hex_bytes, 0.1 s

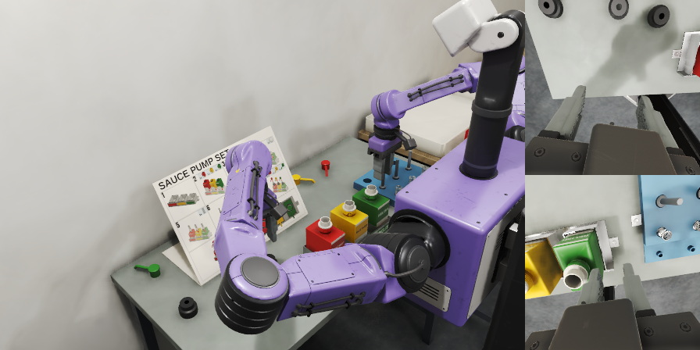R 297 766 1164, 0 100 0, 74 0 68, 29. L -60 705 820, 0 100 0, 87 0 48, 68. Base. Camera 925, -4 54 84, 100 7 0

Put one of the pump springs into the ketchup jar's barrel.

80A8EE87A800800800A6E800800800800800800473800800800
